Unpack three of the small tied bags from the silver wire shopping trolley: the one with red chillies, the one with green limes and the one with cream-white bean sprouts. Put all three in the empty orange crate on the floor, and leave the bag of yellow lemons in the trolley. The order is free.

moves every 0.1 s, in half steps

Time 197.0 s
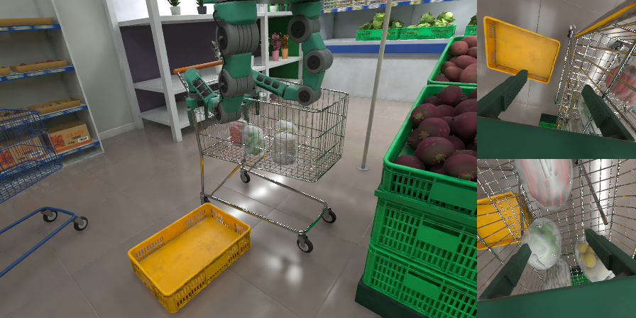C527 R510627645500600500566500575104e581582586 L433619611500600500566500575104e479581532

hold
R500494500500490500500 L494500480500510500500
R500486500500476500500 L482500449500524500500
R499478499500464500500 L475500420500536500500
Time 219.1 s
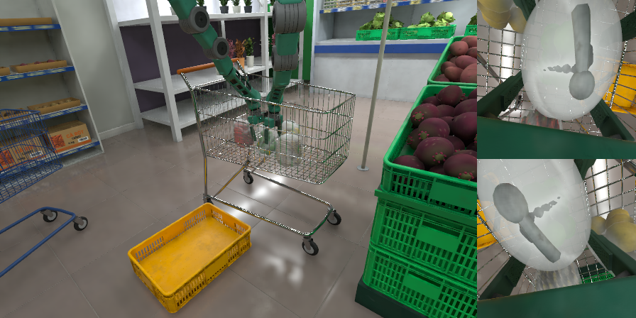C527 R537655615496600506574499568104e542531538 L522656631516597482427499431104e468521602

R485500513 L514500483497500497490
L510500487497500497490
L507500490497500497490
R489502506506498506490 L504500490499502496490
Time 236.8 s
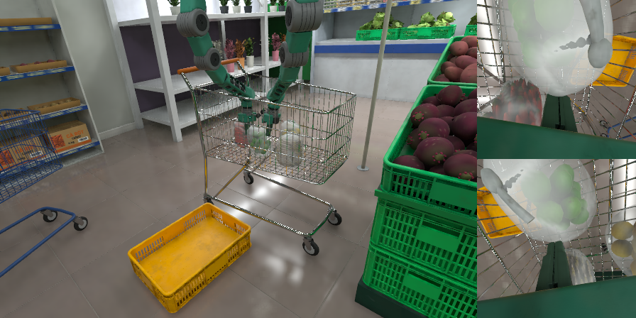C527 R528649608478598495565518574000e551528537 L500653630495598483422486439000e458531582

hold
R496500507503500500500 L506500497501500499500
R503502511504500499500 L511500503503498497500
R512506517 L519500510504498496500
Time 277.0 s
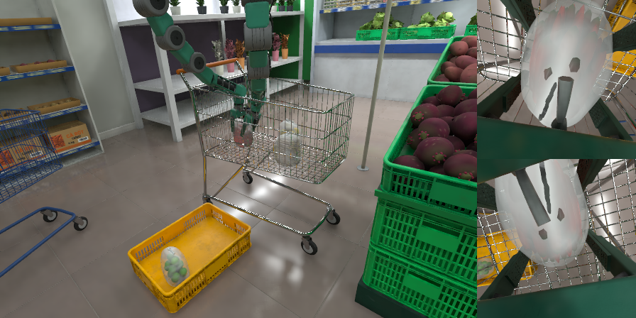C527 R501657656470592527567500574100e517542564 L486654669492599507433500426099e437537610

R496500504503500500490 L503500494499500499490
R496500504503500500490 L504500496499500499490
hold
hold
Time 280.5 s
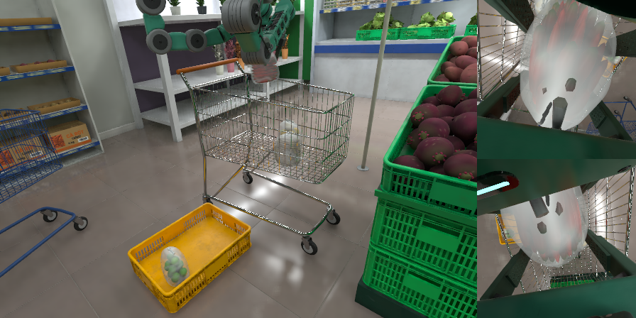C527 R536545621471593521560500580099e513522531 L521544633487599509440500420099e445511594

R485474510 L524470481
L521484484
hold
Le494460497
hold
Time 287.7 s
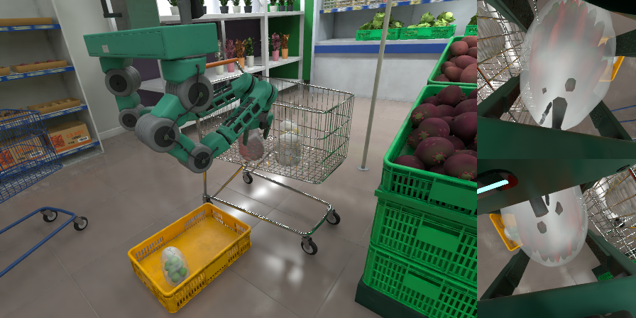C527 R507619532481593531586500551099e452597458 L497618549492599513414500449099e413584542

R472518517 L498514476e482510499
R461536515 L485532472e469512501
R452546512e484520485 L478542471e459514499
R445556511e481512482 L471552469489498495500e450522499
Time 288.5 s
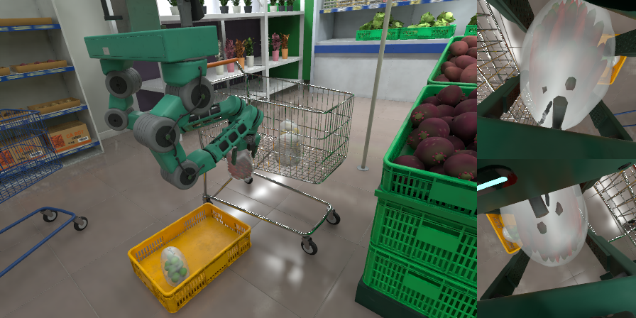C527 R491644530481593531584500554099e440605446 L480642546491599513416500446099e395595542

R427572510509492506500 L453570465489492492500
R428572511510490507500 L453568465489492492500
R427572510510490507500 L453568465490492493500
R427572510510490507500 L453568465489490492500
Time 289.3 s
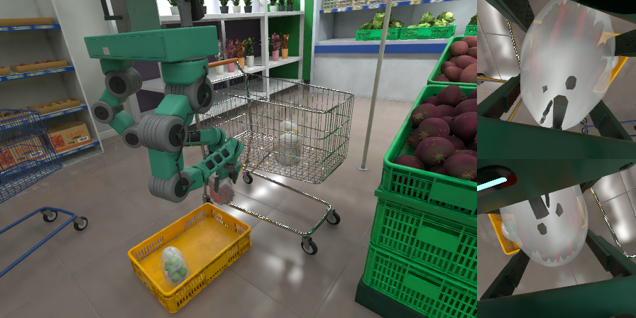C527 R466677526477593527577500564099e436605427 L454675540489599512423499436099e368605544

R428572511510490507500 L458568468490490490500
R429570510510490507500 L460566470490492490500
R431570511510490507500 L463566470490492490500
R434572511510492507500 L464568471491492492500
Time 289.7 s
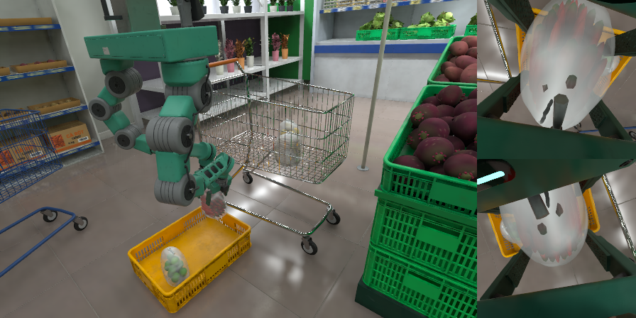C527 R454693524475593526573500568099e441606421 L441692537489599511427499431099e358607545

R435574512510492507500 L467572471491494492500
R438574512509494506500 L471572472491496492500
R438576512509494506500 L473574474493496490500
R441578512 L474574475
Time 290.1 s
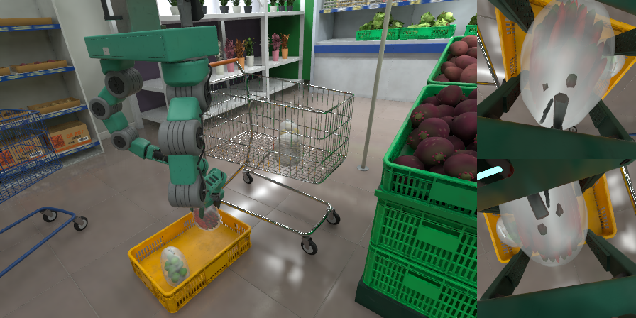C527 R443711522474593526570500571099e450609421 L430709535489599511430500429099e352609547

R442578514 L477576475
R448578514 L483578478491500492500
R452580515 L487580479
R455584518 L490582479
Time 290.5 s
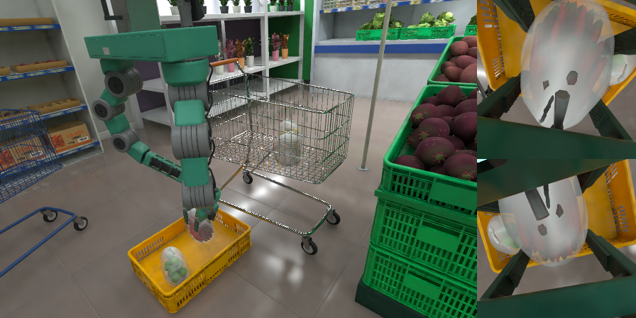C527 R434730520473593526570500571099e457614427 L421728533489599510430499429099e352612548

R458584518 L494584480
R464586518 L500586480
R469584517 L504586482
R475578520 L511580483
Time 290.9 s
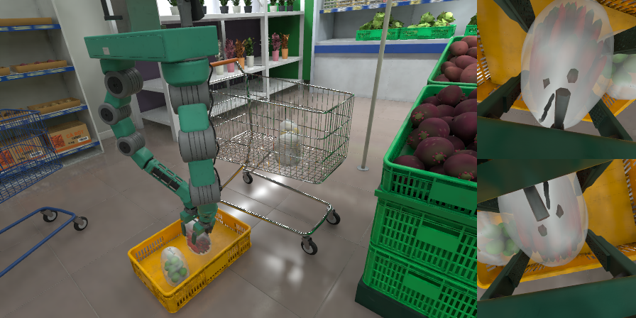C527 R429750519473592527570500571099e459620439 L416748532490599509430499429099e358617547

R481570523 L515572484
R485558524 L520560486
R489546526 L524548487
R491534524 L527536487
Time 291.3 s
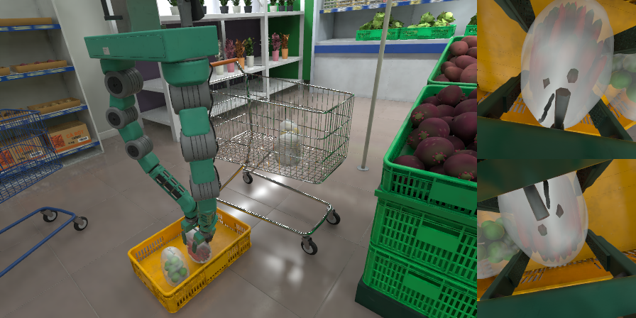C527 R428764519473592527570500571099e457624452 L414761532490599509430499428099e368621544

R492526526 L527526487
R492518526e485500553 L527518487
R493512524 L525512488
R500506517 L517502497
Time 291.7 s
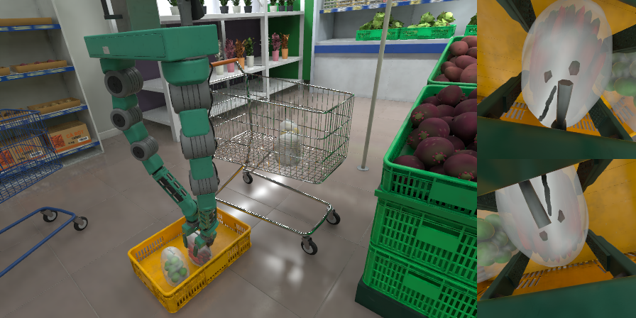C527 R429769518473592527570500571099e455625462 L415766531490599508430499429099e375622542

R504502513 L504498507
R502500510
L499496504
R503500503
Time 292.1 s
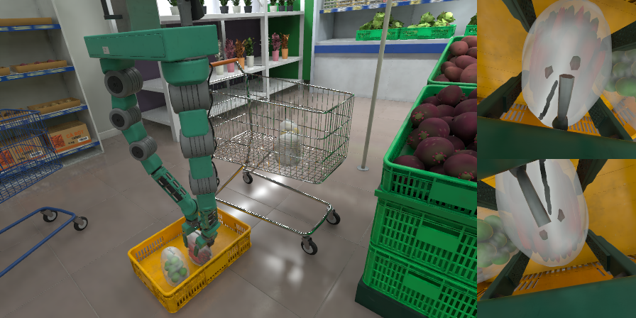C527 R429769519471591528570500572099e455625463 L415766532492599507430499428099e373622543

hold
hold
R503500503500500500510 L501496501500502500510
hold
hold
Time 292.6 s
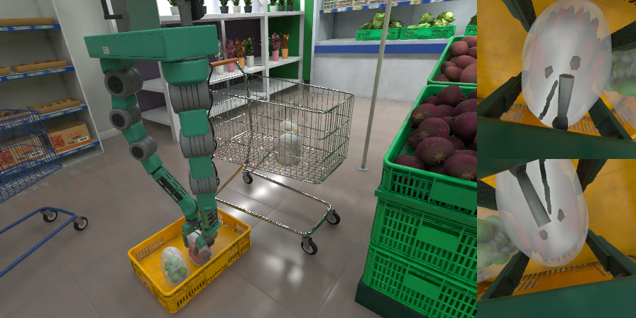C527 R429769519471591528570500572101e455625463 L415766533492599506430499428101e373622543

hold
R506490494 L493490507
R517468486 L483470517
R521442481 L481444520
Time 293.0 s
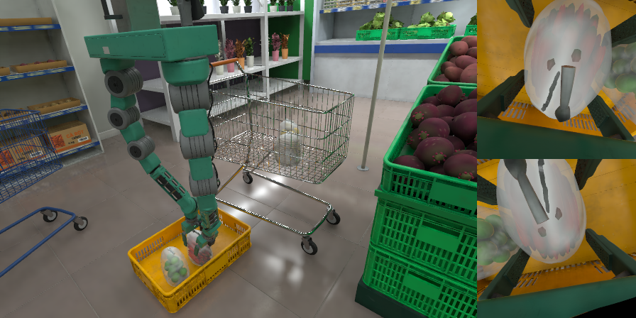C527 R430767519471591528570500572104e456625457 L414763534492599507430499429104e368621544

R515420487e509480387 L490420513
R513404498e505476397 L504404507
R520394511500500497500e498472410 L517394511500498497500e428472514
R529392516499498496500e490472427 L529394516499496496500
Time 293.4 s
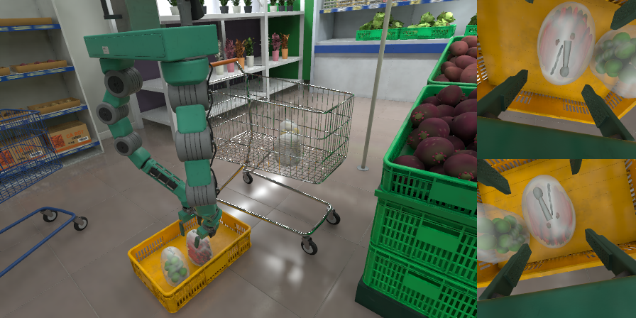C527 R434749517471592528570500572104e457620437 L414745536493600506430499429104e353616547

R536394521497496494500e482476444 L534396519497494494500
R541398523496496496500 L541400521497494494500
R549402527494494494500 L547404523494494494500
R556406532494494494500 L554410527494494494500
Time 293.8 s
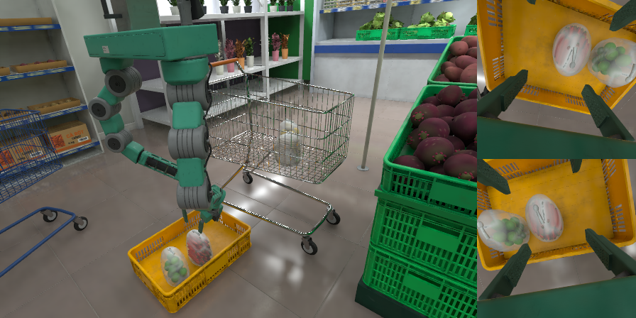C527 R442728522473593525567499574104e452616428 L421725540497600503433500426104e344610546

R561408534496494493500 L557412533496494493500
R564412537494494492500 L561416534496494493500
R566416536493494493500 L561420534496494493500
R569416538493494493500 L564422534494494494500
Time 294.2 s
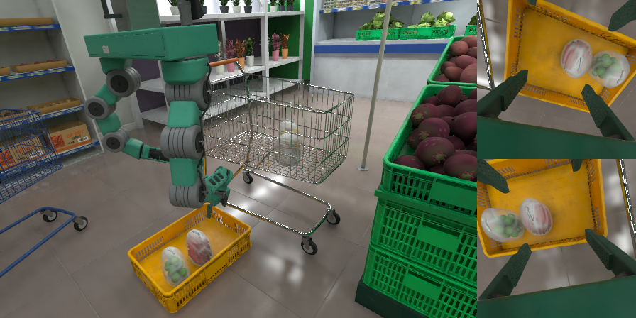C527 R454711529477595521564499577104e447615431 L433708546502600499436500423104e345608542

R571418541494494494500 L566422536494494494500
R573418543496494493500 L567424537496494493500
R571420541494494494500 L567424537496494493500
R570418540494492494500 L566424536496494493500
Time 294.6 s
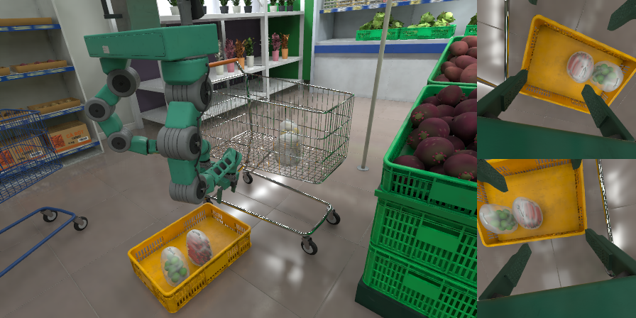C527 R468694537480596517561499579104e446617439 L446693554507600495439500421104e351608540

R570418540493492493500 L564422534494494494500
R567414537494494492500 L560420533494494494500
R561410534496494493500 L556414532496494493500
R547410526494494494500 L544414523496494493500
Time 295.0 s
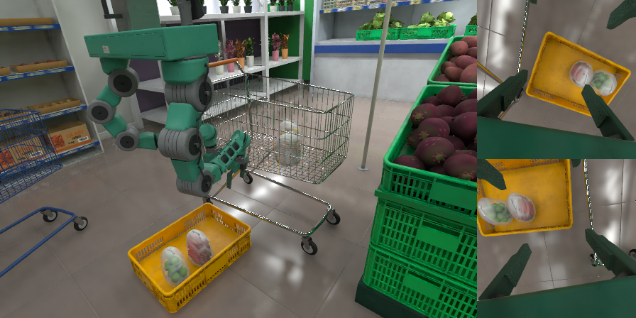C527 R481677544484598513558499582104e450618451 L458677560511599492442500418104e360607540

R531418516496496496500 L529420514494496494500
R514440508496496496500 L513440507
R504470501 L504470501499498499500
hold
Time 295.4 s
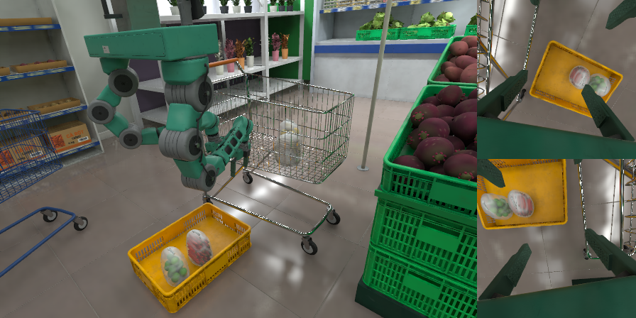C527 R486665546486599510555500583104e453617456 L462664562514598490444500417104e363605541

hold
L500500500
hold
hold
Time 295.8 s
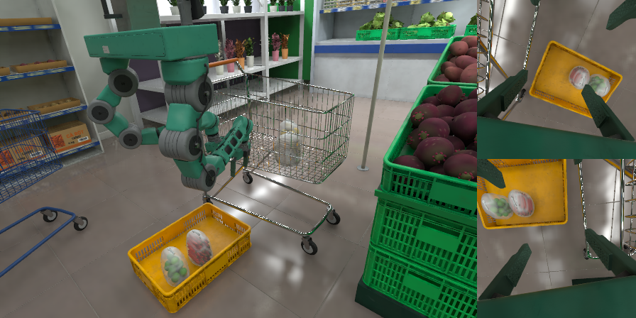C527 R486665546486599510555500583104e453617457 L462665562514598490444500417104e363605541

hold
R501500501
hold
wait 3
L500498500
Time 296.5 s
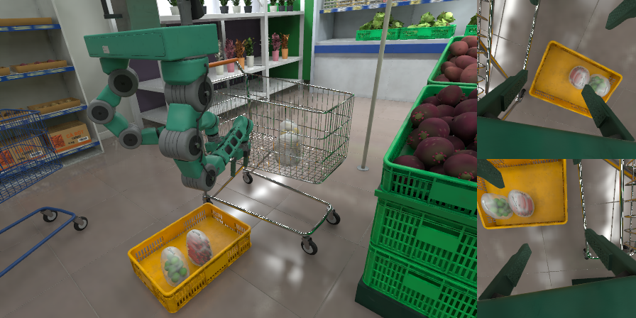C527 R486665547486599510555500583104e453617457 L462665562514598490444500417104e363605541

R500494500 L500494500
R500486500e500490500 L500486500e500490500
R500478500e500480500 L500480500e500480500
R500472500e500470500 L500472500e500470500
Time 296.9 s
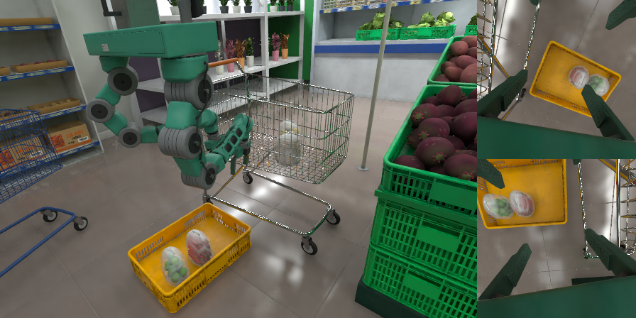C527 R486662547486599510555500583104e453615457 L462661562514598490444500417104e363604541

R500466500e500464500 L500466500e500466500
R500460500e500462500 L500458500e500462500
R500452500e500460500 L501450501e500460500
R500454500e500460500 L500452500e500458500
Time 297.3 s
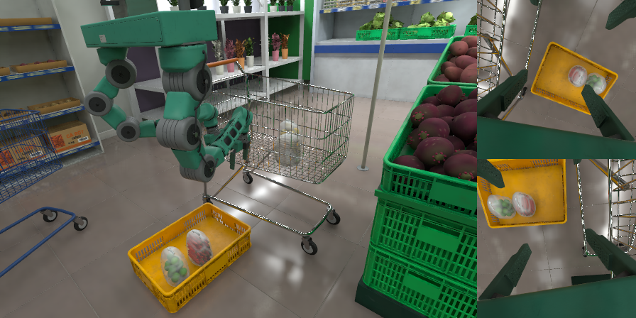C527 R486653547486599510555500583104e453607457 L462653562514598490444500417104e363596541

R500456500e500458500 L500456500e500458500
R500460500e500458500 L500460500e500458500
R500458500e500458500 L500460500e500458500
R500458500e500458500 L500458500e500458500
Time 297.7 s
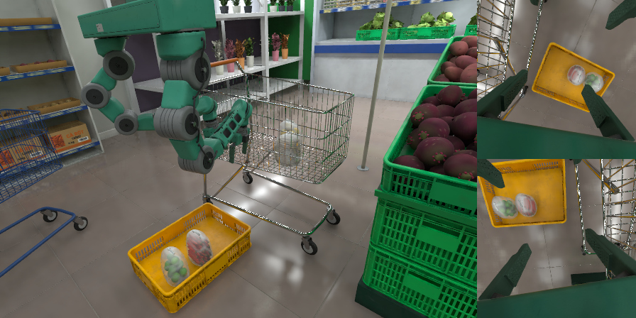C527 R486645547486599510555500583104e453599457 L462644562514598490444500417104e363588541

R500456500e500458500 L500456500e500458500
R500460500e500458500 L500458500e500458500
R500458500e500458500 L500458500e500458500
R500458500e500458500 L500458500e500458500
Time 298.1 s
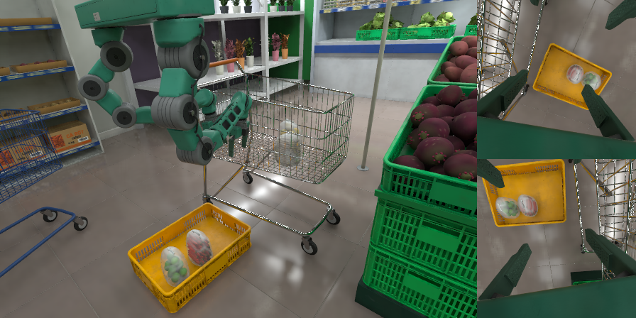C527 R486636547486599510555500583104e453591457 L462636562514598490444500417104e363579541

R500458500e500460500 L500460500e500460500
R500460500e500460500 L500460500e500460500
R500460500e500460500 L500460500e500460500
R500462500e500460500 L500462500e500460500
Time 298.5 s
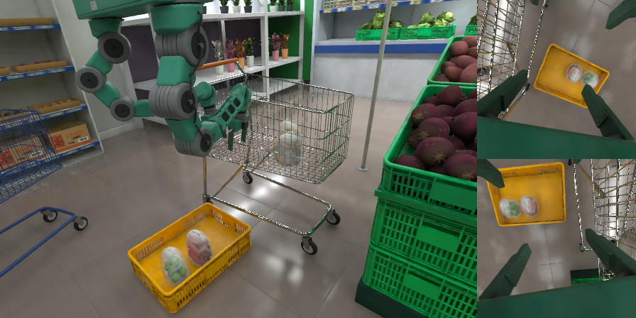C527 R486628547486599510555500583104e453583457 L462628562514598490444500417104e363571541

R500462500e500460500 L500460500e500460500
R500460500e500460500 L500460500e500460500
R500458500e500460500 L500458500e500460500
R500460500e500460500 L500462500e500460500
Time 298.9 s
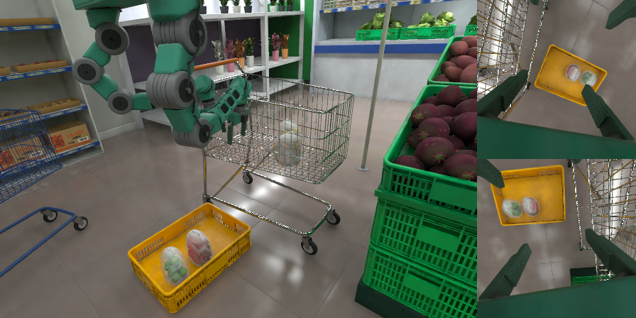C527 R486620547486599510555500583104e453575457 L462620562514598490444500417104e363563541

R500460500e500460500 L500460500e500460500
R500462500e500460500 L500462500e500460500
R500460500e500460500 L500460500e500460500
R500460500e500460500 L500458500e500460500
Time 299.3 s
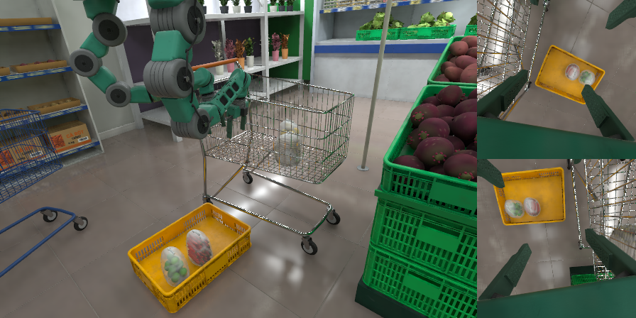C527 R486612546486599510555500583104e453567457 L462612562514598490444500417104e363555541

R500460500e500460500 L500460500e500460500
R500460500e500460500 L500462500e500460500
R500460500e500460500 L500460500e500460500
R500458500e500460500 L500458500e500460500
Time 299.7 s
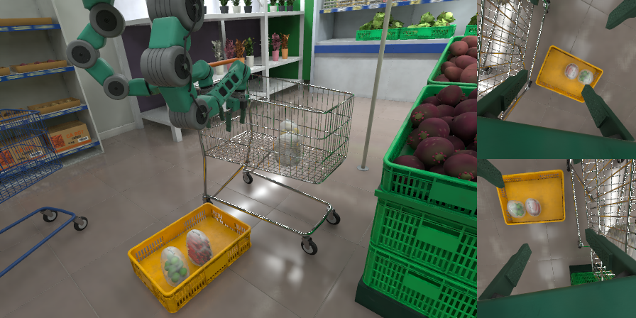C527 R486604547486599510555500583104e453559457 L462604562514598490444500417104e363547541

R500462500e500462500 L500462500e500462500
R500462500e500462500 L500464500e500462500
R500462500e500462500 L500462500e500462500
R500460500e500462500 L500460500e500460500
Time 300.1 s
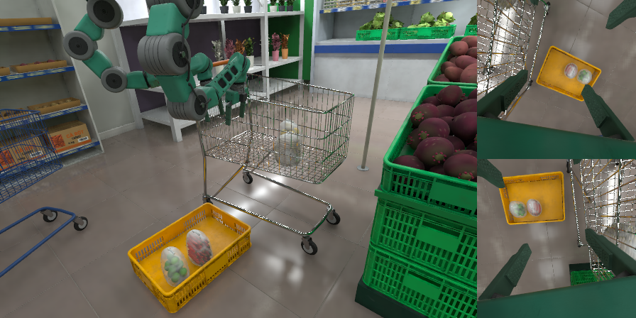C527 R486597546486599510555500583104e453551457 L462596562514598490444500417104e363540541

R500462500e500462500 L500460500e500462500
R499464501e500462500 L500464500e500462500
R500462500e500460500 L500462500e500462500
R500462500e500460500 L500462500e500462500
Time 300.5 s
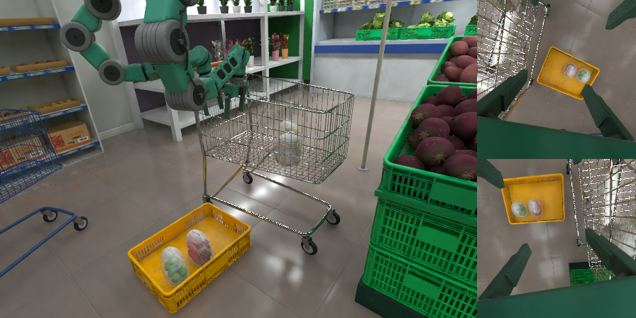C527 R486589547486599510555500583104e453543457 L462589562514598490444500417104e363532541

R500462500e500462500 L500462500e500462500
R499462499e500462500 L500462500e500462500
R500460500e500462500 L500460500e500462500
R500460500e500462500 L500460500e500462500
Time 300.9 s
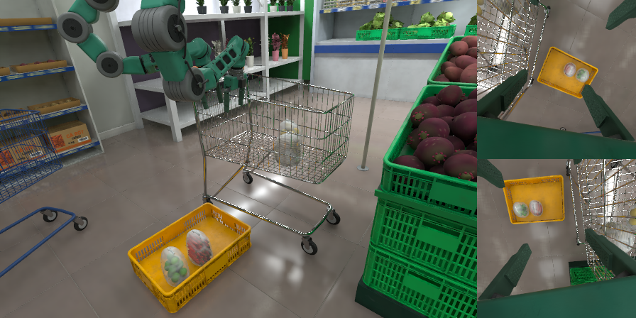C527 R486581547486599510555500583104e453536457 L462581562514598490444500417104e363525541

R500464500e500462500 L500462500e500462500
R500464500e500462500 L500464500e500462500
R500464500e500462500 L500464500e500462500
R500464500e500464500 L500466500e500462500
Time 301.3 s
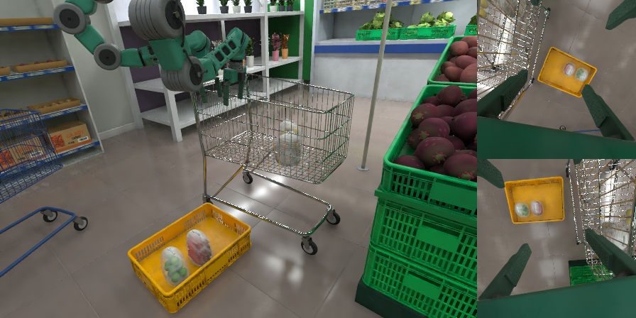C527 R486574547486599510555500583104e453528457 L462574562514598490444500417104e363517541

R500468500e500464500 L500470500e500464500
R500476500e499468499 L500478500e500468500
R500486500e499478499 L500484500e500480500
Re500490500 Le500490500
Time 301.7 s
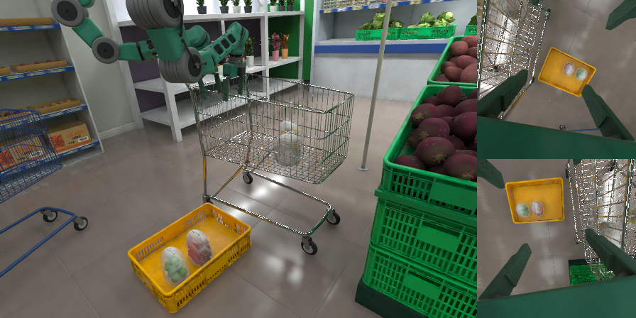C527 R486570547486599510555500583104e453522457 L462570562514598490444500417104e363511541

hold
R500498500
hold
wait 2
B502499500
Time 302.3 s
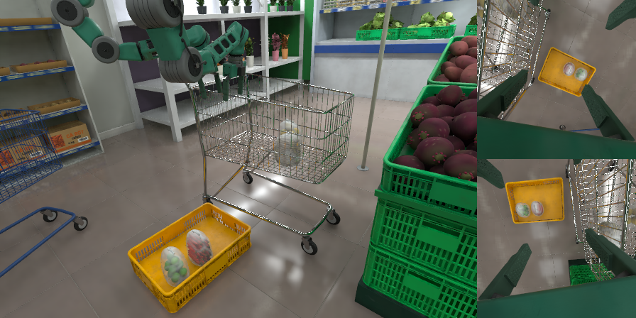C527 R486570547486599510555500583104e453522457 L462569562514598490444500417104e363511541

B509498498
B519495496
B530491493
B540488491
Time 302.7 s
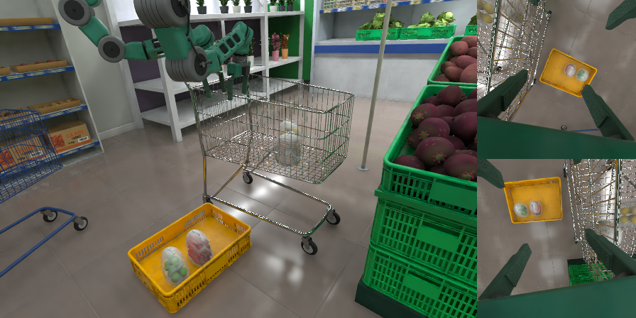C527 R493570549486599510556500583104e459522460 L469569566514598490444500417104e370511545

B548486489
B554484487
B559482486
B562481486
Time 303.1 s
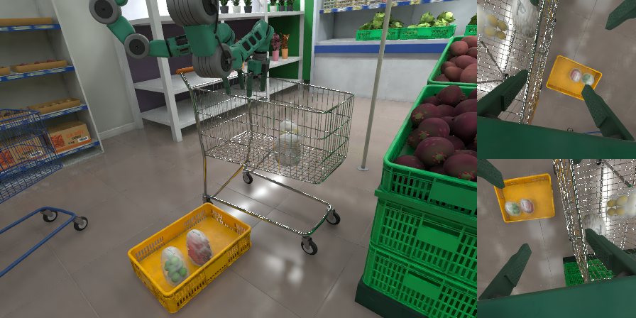C527 R516570558487599510559500580104e479522470 L493569575514598489440500420104e393511559

B562481486
B560482486
B557483486
B552484488
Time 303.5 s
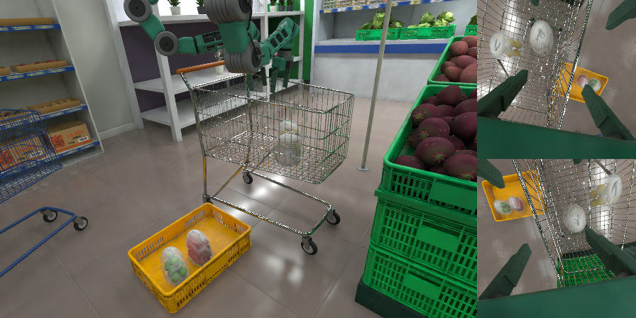C527 R543570567487599511563500578104e502522481 L521569585513598489437500422104e420511573

B545486490
B536489491
B527492493
B517495496
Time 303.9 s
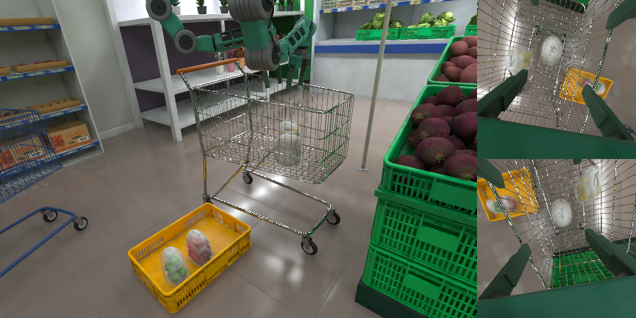C527 R561570572487599511565500576104e517522487 L539569590513598488435500424104e437511581

hold
hold
hold
hold
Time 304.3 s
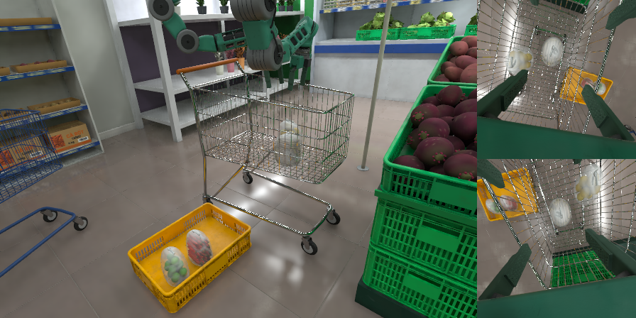C527 R561570572487599511565500576104e518522487 L540569591513598488435499424104e439511582

hold
hold
R500504500 L500504500
R503528503 L503528503
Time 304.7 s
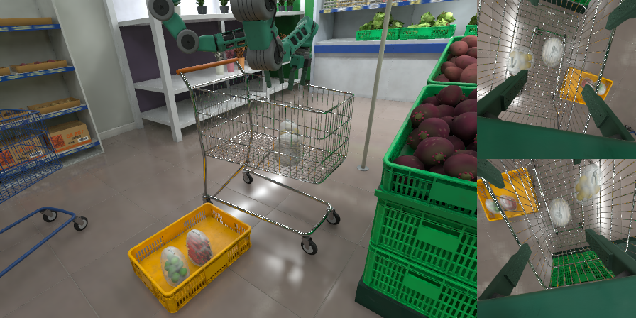C527 R562570572487599511565500576104e518522487 L540570591513598488435500424104e439511582

R507558504500502500500 L507558504500502500500
R510590507 L510588507
R513604507500504500500 L513604510500504500500
R513614507 L514614511
